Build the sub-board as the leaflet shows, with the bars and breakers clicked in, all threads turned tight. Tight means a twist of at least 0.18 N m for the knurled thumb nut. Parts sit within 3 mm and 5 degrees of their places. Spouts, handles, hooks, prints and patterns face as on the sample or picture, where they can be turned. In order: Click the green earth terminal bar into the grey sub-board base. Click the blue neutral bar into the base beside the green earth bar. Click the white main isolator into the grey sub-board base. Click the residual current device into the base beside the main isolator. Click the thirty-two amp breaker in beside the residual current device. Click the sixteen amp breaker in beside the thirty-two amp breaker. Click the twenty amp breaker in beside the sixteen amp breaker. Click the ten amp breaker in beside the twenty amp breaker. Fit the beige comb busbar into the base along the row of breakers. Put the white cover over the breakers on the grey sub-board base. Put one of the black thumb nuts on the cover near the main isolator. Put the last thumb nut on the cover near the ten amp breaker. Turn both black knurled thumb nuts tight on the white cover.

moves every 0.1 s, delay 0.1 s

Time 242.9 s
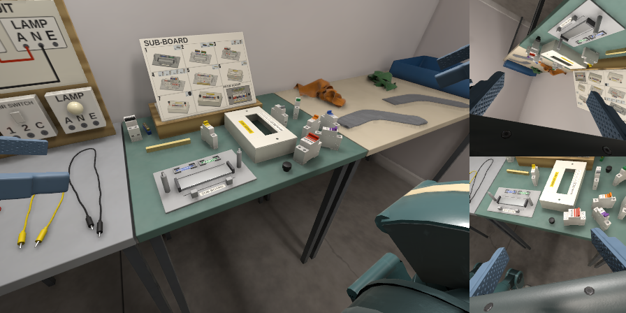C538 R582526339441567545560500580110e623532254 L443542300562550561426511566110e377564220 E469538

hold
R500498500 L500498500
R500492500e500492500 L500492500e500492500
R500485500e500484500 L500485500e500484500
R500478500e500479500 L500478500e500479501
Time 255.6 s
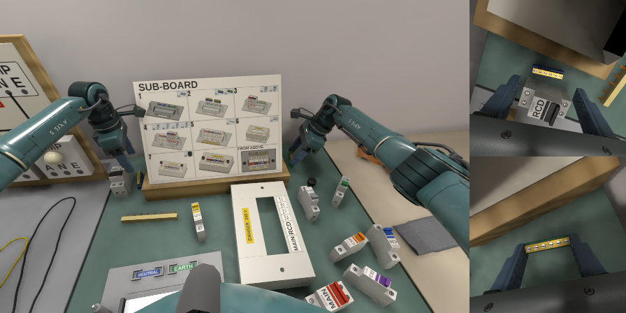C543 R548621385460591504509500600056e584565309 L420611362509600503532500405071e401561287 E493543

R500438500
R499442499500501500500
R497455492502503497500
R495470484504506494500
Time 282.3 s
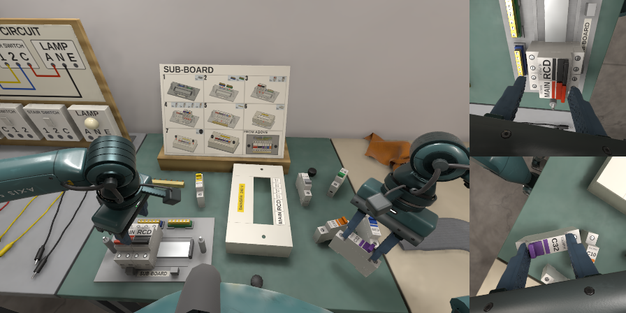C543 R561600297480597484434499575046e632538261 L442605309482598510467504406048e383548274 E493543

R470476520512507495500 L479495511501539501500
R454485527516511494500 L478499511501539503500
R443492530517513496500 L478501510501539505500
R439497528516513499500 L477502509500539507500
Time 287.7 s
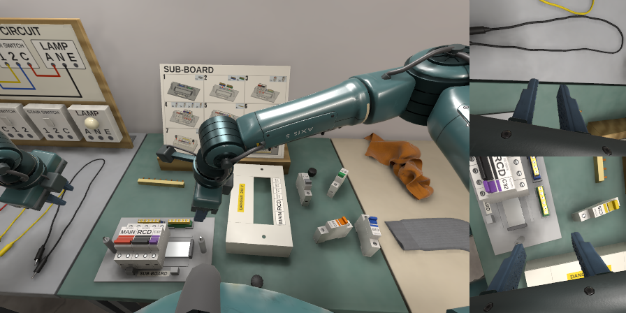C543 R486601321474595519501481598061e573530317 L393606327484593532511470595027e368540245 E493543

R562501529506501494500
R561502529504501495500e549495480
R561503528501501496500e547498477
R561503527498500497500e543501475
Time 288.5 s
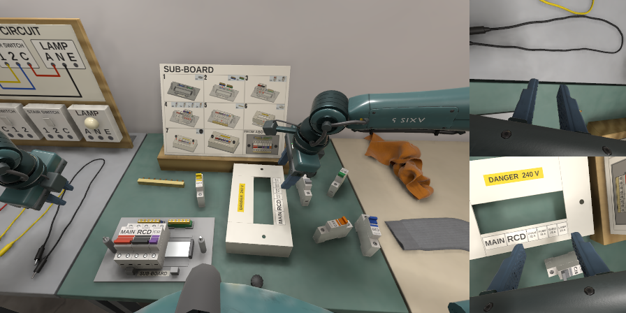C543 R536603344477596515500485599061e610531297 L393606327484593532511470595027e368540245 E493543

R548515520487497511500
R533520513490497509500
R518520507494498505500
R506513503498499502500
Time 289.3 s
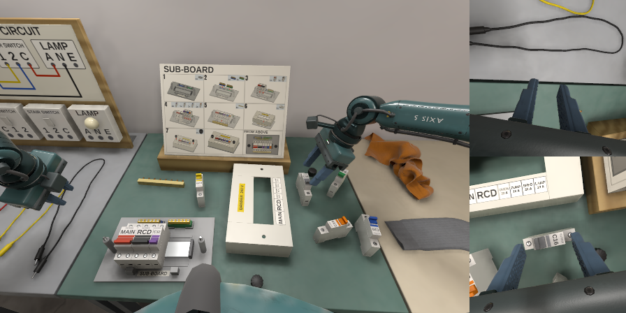C543 R551611351465594499498500600061e614539294 L393606327484593532511470595027e368540245 E493543

R499517500
R500521499
R500518500500500500460
R500512500500500500460
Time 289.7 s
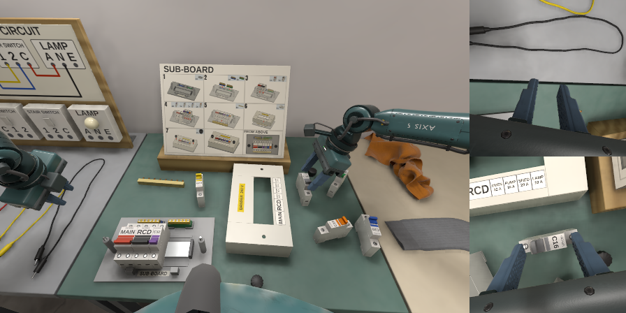C543 R551618351465594499498500600060e613541295 L393606327484593532511470595027e368540245 E493543

R500505500500500500460
R500501500500500500460
R500501500500500500490
R500501500500500500490
R500501500500500500490
hold
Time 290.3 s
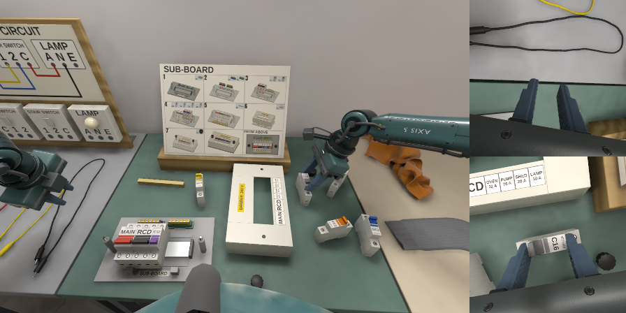C543 R551619351465594499498500600046e612542295 L393606327484593532511470595027e368540245 E493543

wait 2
R500489500
R499476499e504488497
R496461499501501499500e504480495
R492454496503501497500e504480495
R479456491507501493500
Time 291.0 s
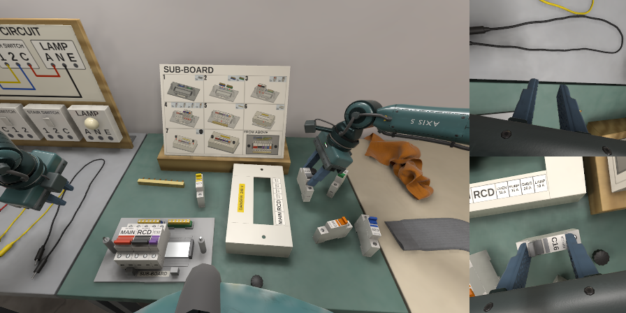C543 R549606350467594501498498600046e614536293 L393606327484593531511470595027e368540245 E493543

R465463485511502490500
R454474479513502490500
R448481477512502492500
R445489475509502495500e468482525
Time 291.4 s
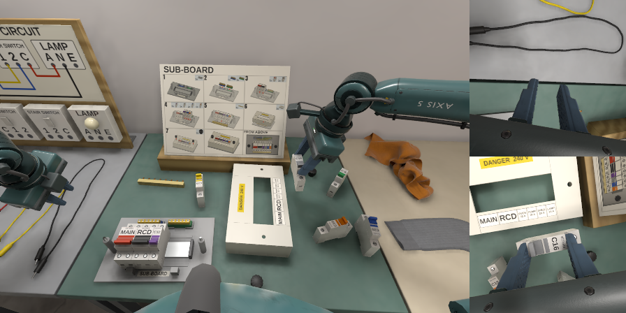C543 R535595343479596517499483599046e609528298 L393607327484593532511470595027e368540245 E493543

R443493474506501498500
R442496472503500501500
R441497471501500503500
R441499470498500505500e454497523
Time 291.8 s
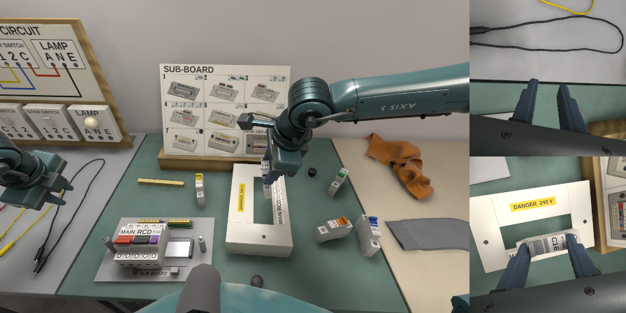C543 R512592332481595524500475597046e592523309 L393606327484593532511470595027e368540245 E493543

R441500470495499506500e454499520
R441502470493499507500e454503517
R441505470491498507500e455509515
R442510470490498507500e452513512
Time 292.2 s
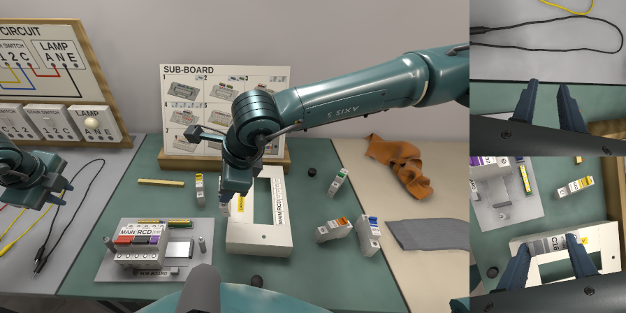C543 R485593317472595515500484599046e572524316 L393606327484593532511470595027e368540245 E493543

R445516471490498506500
R452525474491498505500
R462531480492499504500
R478532488495499502500
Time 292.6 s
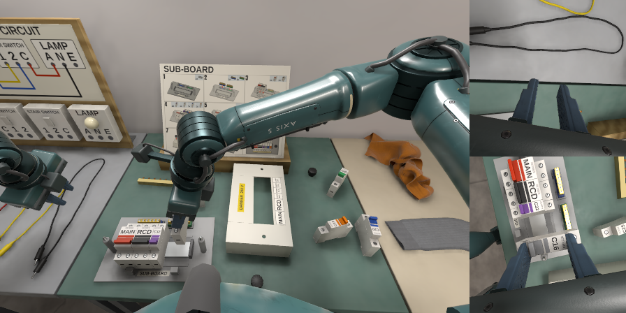C543 R466600307467594503498497600046e555533319 L394606327484593532511470595027e368540245 E493543

R491527495
R498516499500500501500
hold
hold
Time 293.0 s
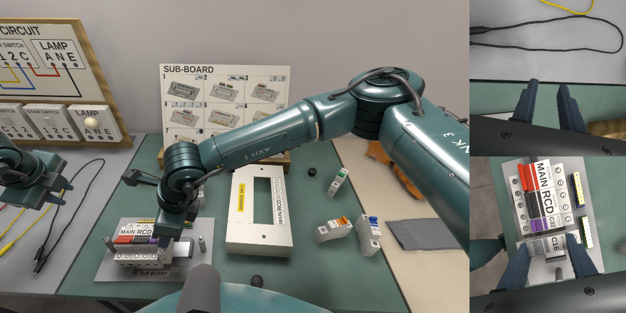C543 R462610304465594499498500600046e552539319 L393606327484593532511470595027e368540245 E493543

R501500501
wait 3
R500500501
hold
hold
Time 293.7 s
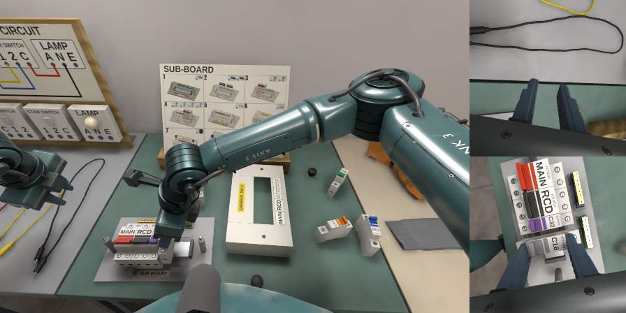C543 R462610305465594500498500600046e552539319 L393606327484593532511470595027e368540245 E493543

hold
R496505500
R493510500
R494514499
R498514499
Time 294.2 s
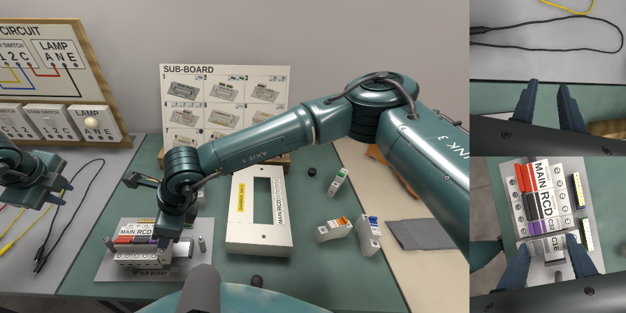C543 R460612305465594500498500600046e550541319 L393606327484593532511470595027e368540245 E493543

R501515499
R501515500
R501515499
R502518499
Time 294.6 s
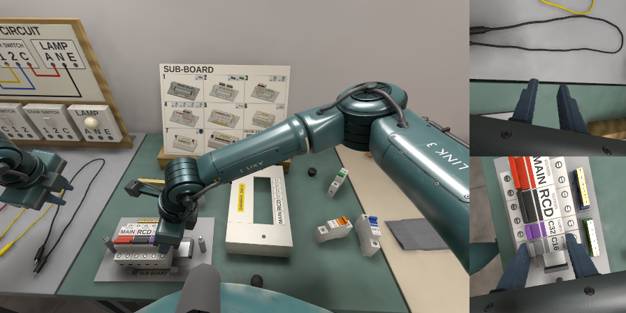C543 R460617305465594499498500600046e549544319 L393606327484593532511470595027e368540245 E493543

R502519499
hold
hold
hold
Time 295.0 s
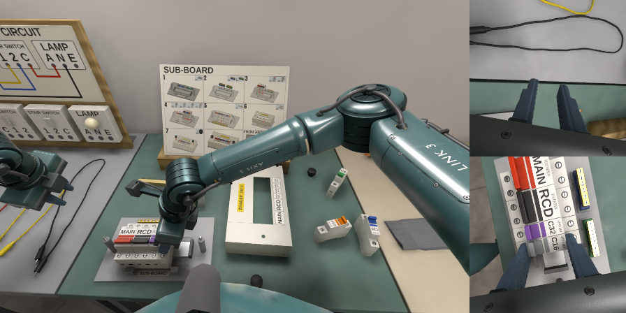C543 R460617305464593499498500600046e550544319 L393606328484593532511470595027e368540246 E493543

R501513499
R500508499500500498512
R500504500
R498499500
R498497500500500500500
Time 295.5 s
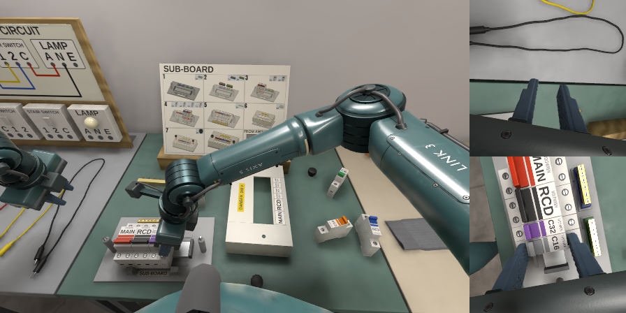C543 R460618304466594499498501600058e549544318 L393606327484593532511470595027e368540245 E493543

hold
hold
hold
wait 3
R503489501500502500500e504488501
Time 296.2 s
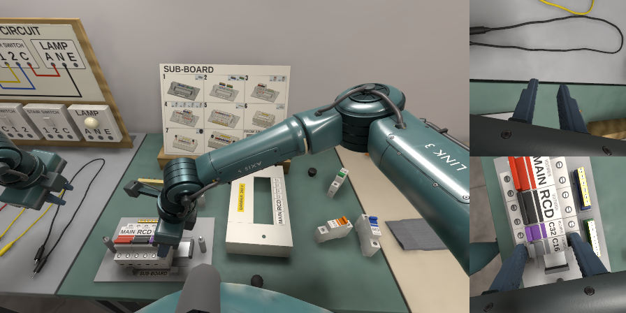C543 R460617304465594499498501600058e549544318 L393606327484593532511470595027e368540245 E493543

R508477501499505499500e507482502
R520470502498515497500
R533471503497525495503
R543478505496533495500
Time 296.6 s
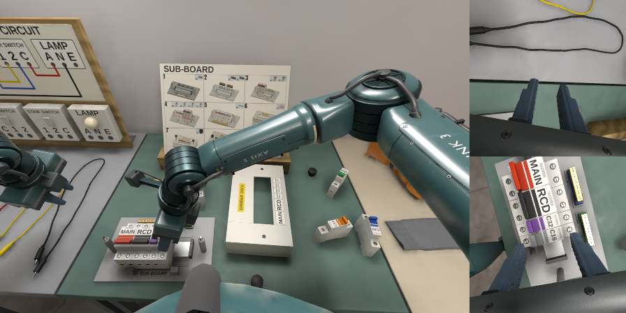C543 R466608305468595502513502599058e556535319 L393606327484593532511470595027e368540245 E493543

R548486505496537496500
R549493505497538498500
R549497505497538499500
R549500505497539500500e538496491
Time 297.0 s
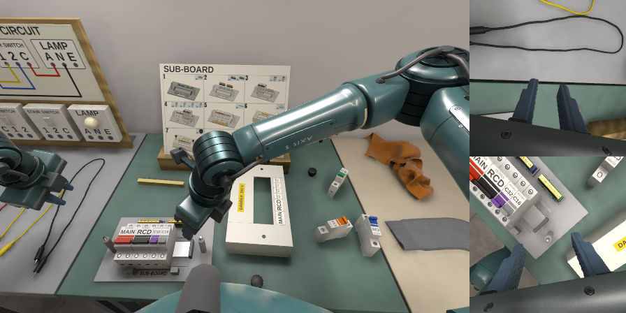C543 R485602308476596512561505579061e571531317 L393606327484593532511470595027e368540245 E493543

R549501505497539501500e540497489
R549501505497538502500e543500486
R549500504497538503500e544504483
R549501504497538503500e545505479 L500501500
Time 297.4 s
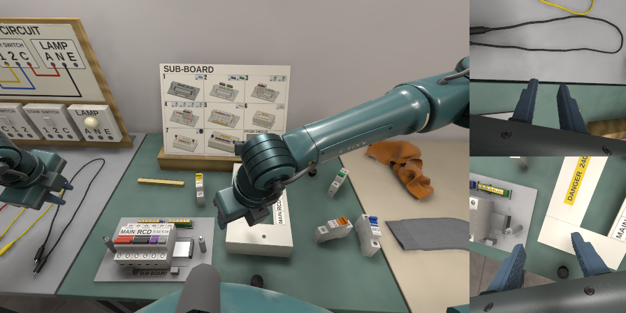C543 R506603310482597519593510535061e589531312 L393606327484593532511470595027e368540245 E493543

R549500504497538503500e542503476
R549501504497538503500
R549500504497539503500
R550501503496539501500
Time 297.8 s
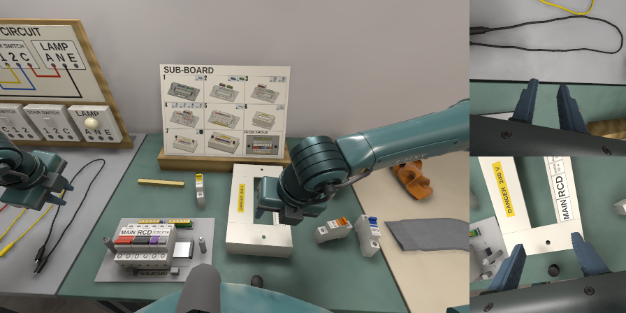C543 R526603312489597523597516481061e607534300 L393607327484593532511470595027e368540245 E493543

R549500503496538500500
R549501503496538499500
R549501502496538498500
R549500502495538496500
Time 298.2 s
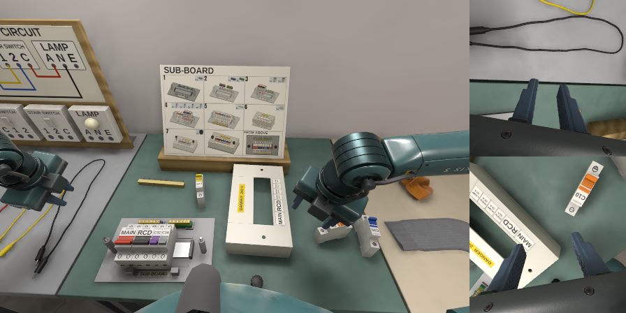C543 R546604313501598520572513432061e619536287 L393607327484593532511470595027e368540245 E493543

R548500501495537495500e514498477
R548500501496537493500
R548501501497537490500
R546506501497535488500
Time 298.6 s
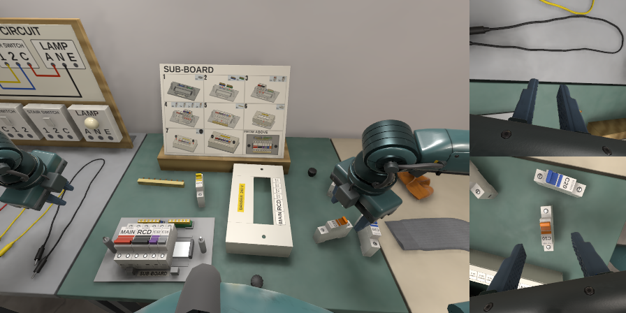C543 R566603314517598509526504404061e625536278 L393606327484593532511470595027e368540245 E493543

R542513500498531488500
R530518500499522490500
R516519500499512494500
R506513500500505497500
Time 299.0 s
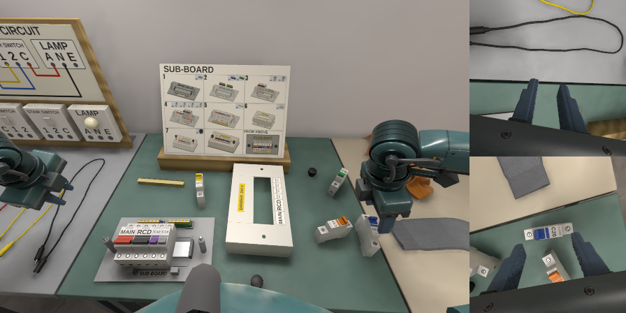C543 R582609315532595496487500401061e625538278 L393606327484593532511470595027e368540245 E493543

hold
hold
hold
hold
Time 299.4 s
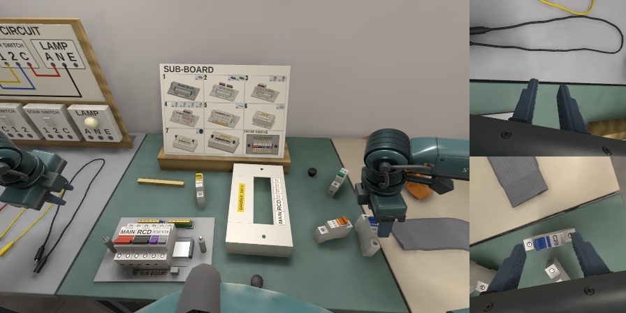C543 R582611315533594496486501401061e625538279 L393606327484593532511470595027e368540245 E493543

hold
R499500500
hold
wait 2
R500509500
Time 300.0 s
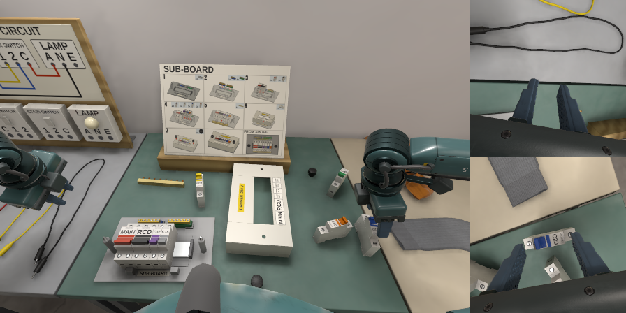C543 R582611315533594496486501401061e625538279 L393606327484593532511470595027e368540245 E493543

R500518500499499500500
R500522500
R500519500500500500460
R500512500501500500460
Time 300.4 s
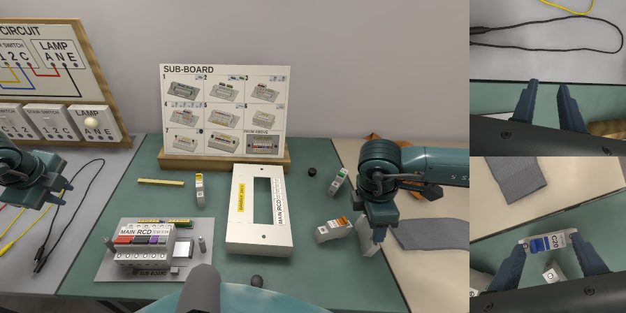C543 R582618315533594496486500401056e623540281 L393606327484593532511470595027e368540245 E493543

R500505500500500500460
R500501500500500500460
R500501500500500500490
R500501499500500500490
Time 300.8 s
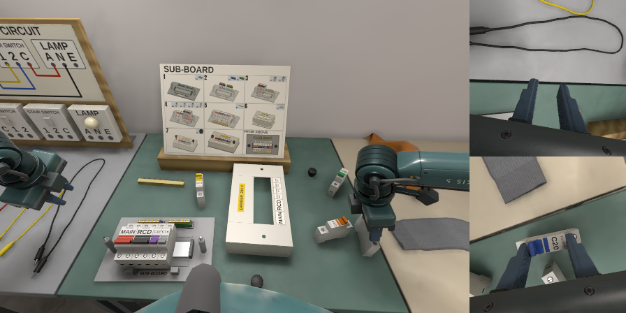C543 R582620315534594496486501401046e623541281 L393606327484593532511470595027e368540245 E493543

R500501500500500500490
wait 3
R500489500
R500474500e504490493 Le499500500
R499456500500499501500e507486488
R496446500500497502500e507486487
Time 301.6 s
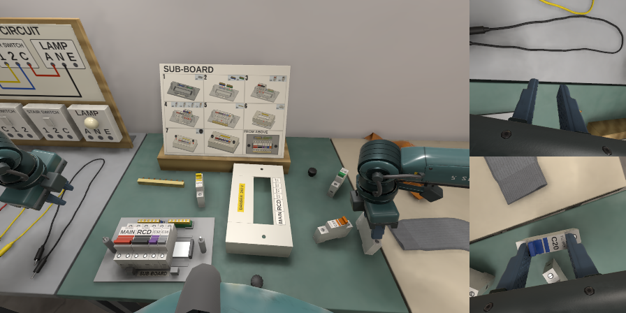C543 R582613315533594496486501401046e625538278 L393606327484593532511470595027e368540245 E493543

R485447500500488505500e503488492
R473456500501478508500e502491496
R462471499502470511500e500492500
R456483499502465511500
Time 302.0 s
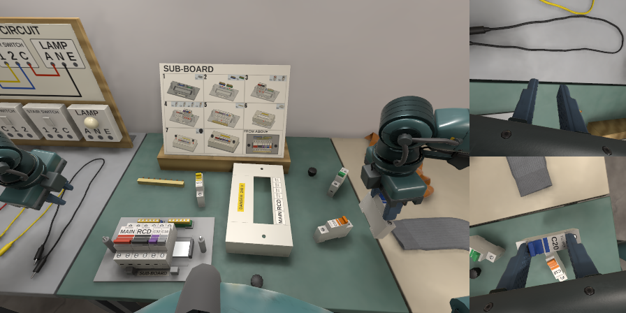C543 R574593314525597504508502400046e626533276 L393606327484593532511470595027e368539245 E493543

R453492500503463509500
R453497499504462507500
R453500499504461506500
R452501498504461504500e484493524
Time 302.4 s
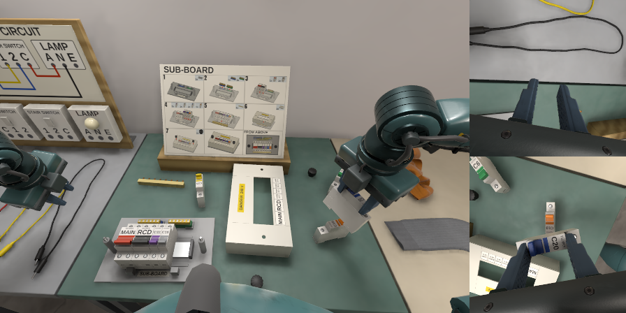C543 R555590313508598517558509419046e622532283 L393607327484593532511470595027e368540245 E493543

R452502498504461502500e479492528
R452503498504461500500e474492531
R452503498504461499500
R453503497504461498500
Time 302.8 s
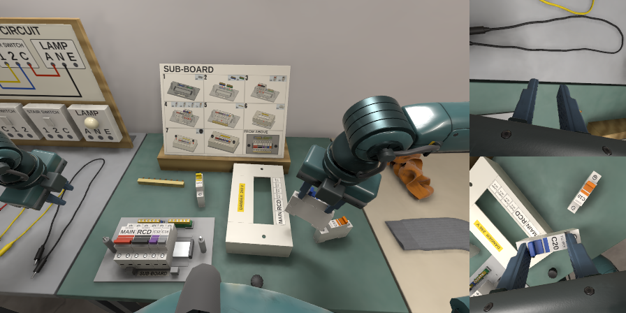C543 R535591312495597523592514463046e611528296 L393606327484593532511470595027e368540245 E493543

R452503496503461497500
R452502496503461497500e460496529
R453502496502461497500e460495525
R453503496502461497500e460496522
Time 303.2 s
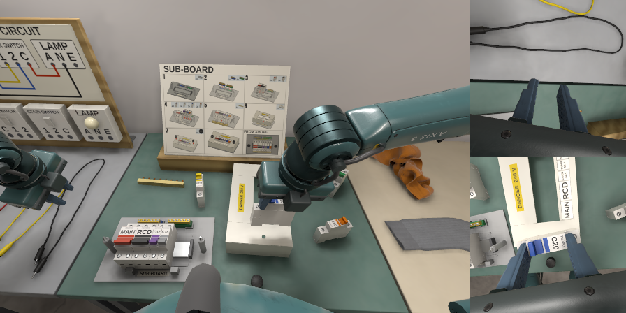C543 R515592310486597522598510519046e595527308 L393607327484593532511470595027e368540245 E493543

R453503495502461497500e460499520
R453502495502461498500e459499516
R453503495502461499500
R453505495503461500500
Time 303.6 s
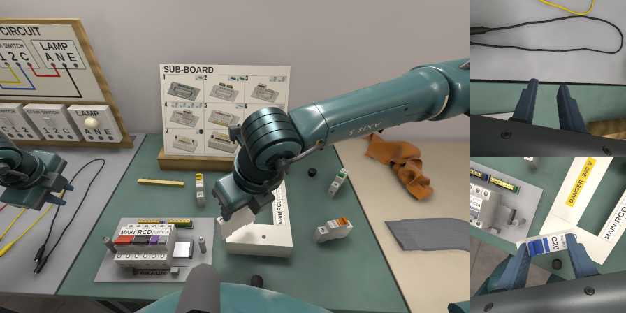C543 R496593308480597515573505569046e577526315 L393606327484593532511470595027e368540245 E493543

R453507495503460502500
R453512495503461504500
R456521495503464505500
R462529495503468506500
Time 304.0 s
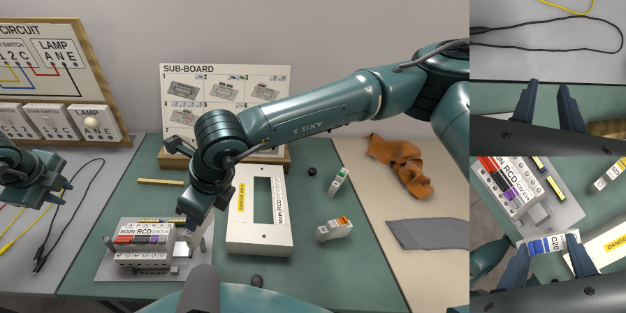C543 R476597306471596505525503597046e563533318 L393606327484593532511470595027e368540245 E493543

R475532497503479505500e483523503
R488528499502490503500e492515501
R497516500501496502500
R500506500
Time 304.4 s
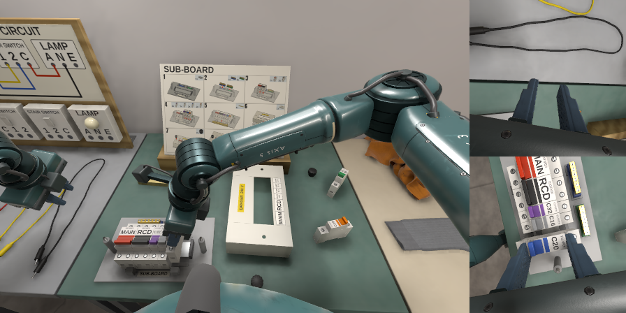C543 R467609304465594499499500600046e557540319 L393606327484593532511470595027e368540245 E493543

R501500501500500500500
hold
R500501500
R496505500
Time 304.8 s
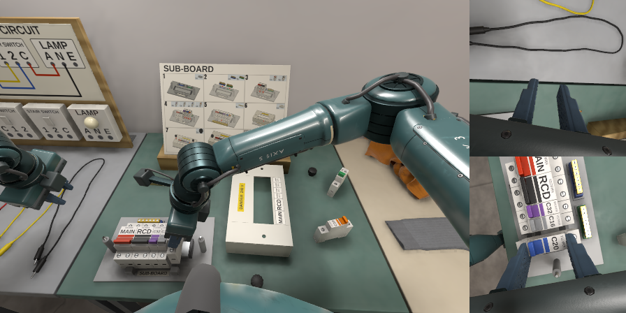C543 R467609305465594499498500600046e558540319 L393606327484593532511470595027e368540245 E493543

R494511500
R495514501
R498515501
R500515500
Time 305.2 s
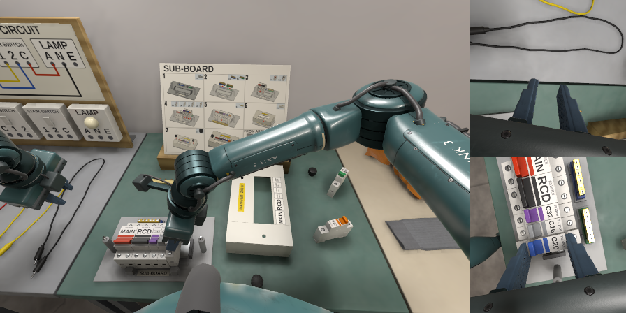C543 R465615305465594499498500600046e555543319 L393606327484593532511470595027e368540245 E493543

R501515499
R501515499
R502518498
R502519498
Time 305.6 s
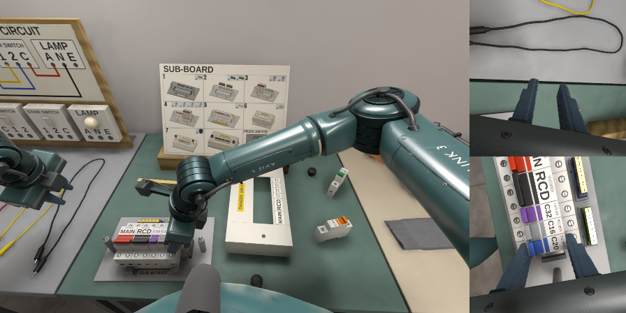C543 R465617305464593499498500600046e555545319 L393606328484593532511470595027e368540246 E493543

R502520498
hold
hold
R501514499
R501508499500500499512
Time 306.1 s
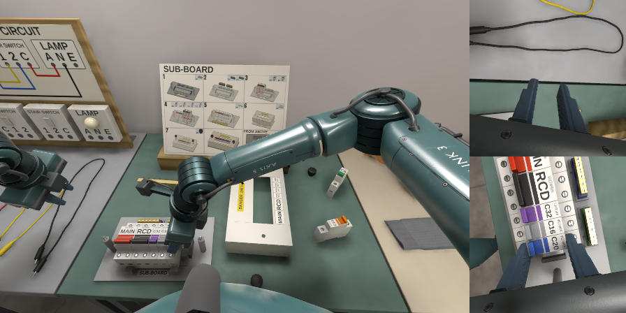C543 R465617305464593499498500600046e555545319 L393606328484593532511470595027e368540246 E493543

R500505499
R498499500
R498497502500500500500
hold
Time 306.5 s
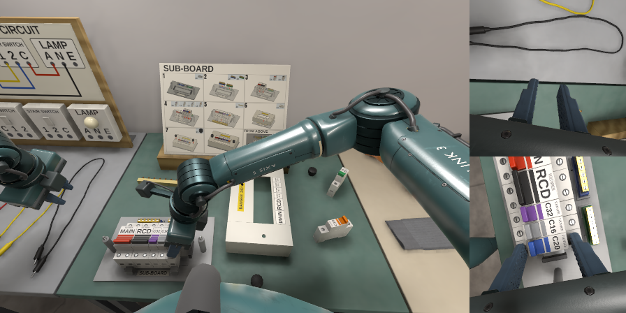C543 R465617305465594499498501600058e555545319 L393606327484593532511470595027e368540245 E493543

hold
hold
hold
hold
R504489500502498499500
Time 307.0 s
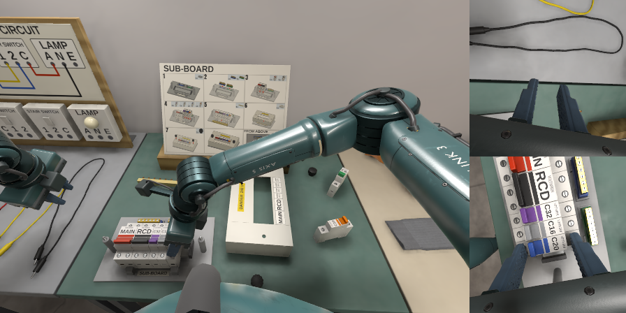C543 R465617305465594499498501600058e555545319 L393606327484593532511470595027e368540245 E493543

R511479501505495498500
R528474505512488495500
R545476507517480493503e528464497
R558482509520473490500
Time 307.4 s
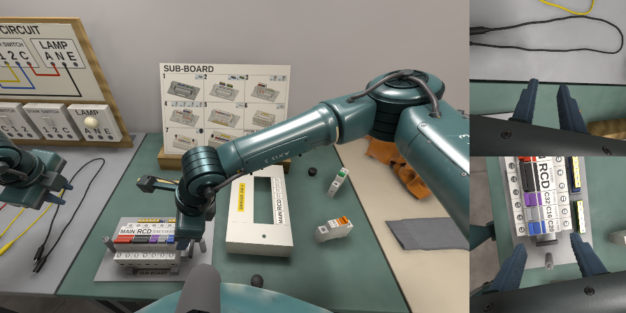C543 R476607306470595508481486597061e562535319 L393606327484593532511470595027e368540245 E493543

R564490509520470488500
R567495509517468487500
R568497508514467486500e548478481
R568498508512467485500e550479477
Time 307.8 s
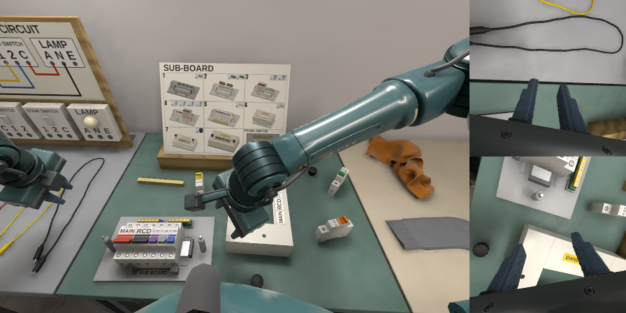C543 R502604310479595521439470573061e582524313 L393606327484593532511470595027e368540245 E493543

R568498508510467485500e551483471
R568499507507466484500e555493465
R568499506506466484500e563511456
R567499506504466485500e566528447
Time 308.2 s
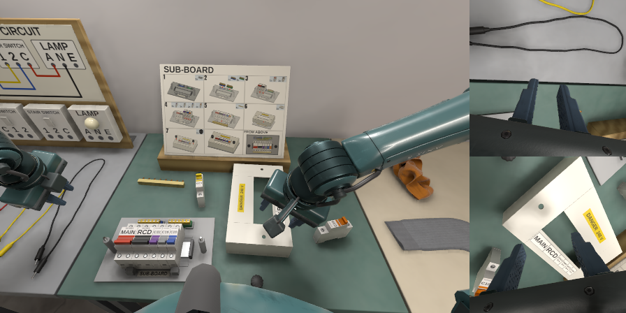C543 R530604314487596526407479531061e606522299 L393606327484593532511470595027e368540245 E493543

R567501506503466486500e559529440
R564506506503467487500e546529439
R557512506503471489500e536529442
R541518504502480492500
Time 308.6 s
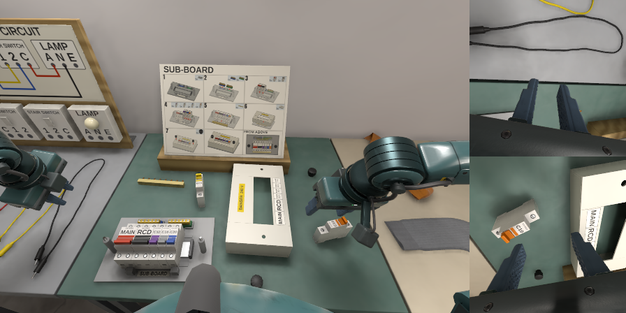C543 R557606317492596527402496482061e627535274 L393606327484593532511470595027e368540245 E493543

R523520502501489496500
R509513501501495498500
R503505501
hold
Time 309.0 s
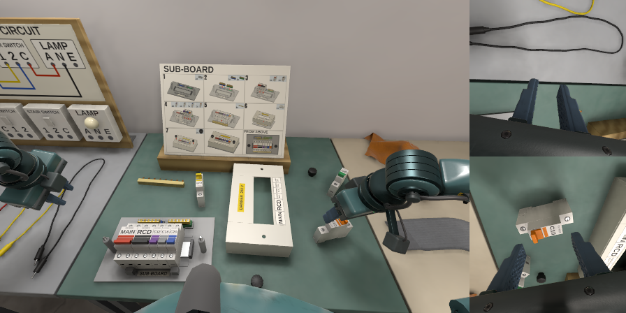C543 R561611317492596527403499475061e629538269 L393606327484593532511470595027e368540245 E493543

hold
R499509500
R499518500
R500521500
R500518500500500500460e498507506
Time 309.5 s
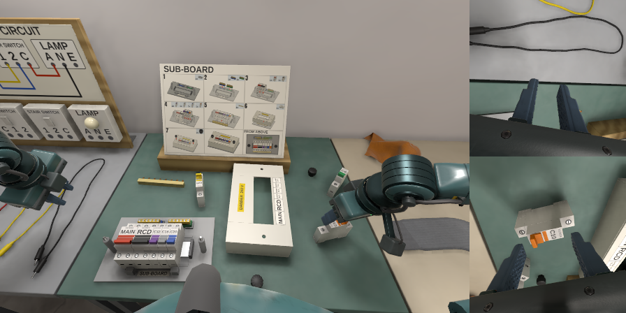C543 R561615318492596527403499476061e628538271 L393606327484593532511470595027e368540245 E493543

R500512500500500500460e498505503 Le499498500
R500506500500500500460e498503501
R500501501500500500460e500500500
R500501500500500500490
